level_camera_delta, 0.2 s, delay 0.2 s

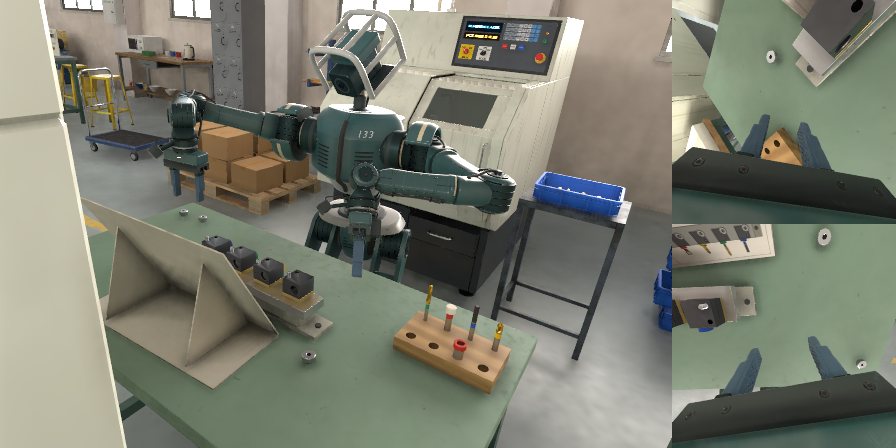R -371 449 1143, -1 100 0, -91 -1 42, 66. L 74 492 851, -3 84 -54, 10 54 83, 40. Base. Camera 631, 2 41 91, 100 -6 0

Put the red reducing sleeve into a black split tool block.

R500500500 L566505455499410532500 B500500500
